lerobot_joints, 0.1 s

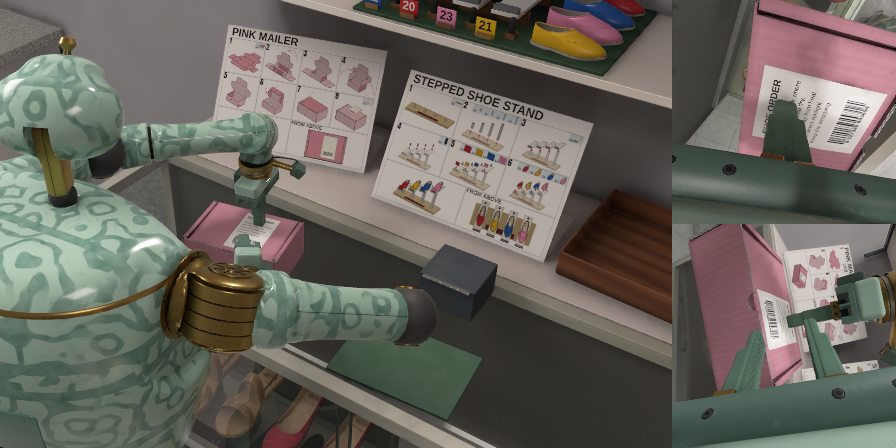R joints 67 41 -109 128 -15 -70 35, 432 -34 117, 80 56 -20, 23 2 97, 40. L joints 83 0 -82 53 109 -108 1, 560 2 96, 3 1 -100, -100 -7 -3, 0. Torso joints 388. Base. Camera -617 -700 1105, 73 33 -60, 42 -91 2
{"right_j1.pos": 67.4, "right_j2.pos": 41.1, "right_j3.pos": -108.9, "right_j4.pos": 128.3, "right_j5.pos": -15.4, "right_j6.pos": -69.8, "right_j7.pos": 35.1, "right_grip.pos": 36, "left_j1.pos": 83.4, "left_j2.pos": -0.2, "left_j3.pos": -81.6, "left_j4.pos": 53.0, "left_j5.pos": 109.3, "left_j6.pos": -108.3, "left_j7.pos": 1.3, "left_grip.pos": 0, "t1.pos": 388.4, "forward.pos": 0.0, "left.pos": 0.0, "turn_left.pos": 0.0}

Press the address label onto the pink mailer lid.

{"right_j1.pos": 68.3, "right_j2.pos": 45.5, "right_j3.pos": -110.3, "right_j4.pos": 135.6, "right_j5.pos": -14.8, "right_j6.pos": -72.8, "right_j7.pos": 34.3, "right_grip.pos": 47, "left_j1.pos": 83.2, "left_j2.pos": -0.3, "left_j3.pos": -81.7, "left_j4.pos": 52.6, "left_j5.pos": 109.0, "left_j6.pos": -108.1, "left_j7.pos": 1.0, "left_grip.pos": 0, "t1.pos": 388.3, "forward.pos": 0.1, "left.pos": 0.0, "turn_left.pos": 0.0}
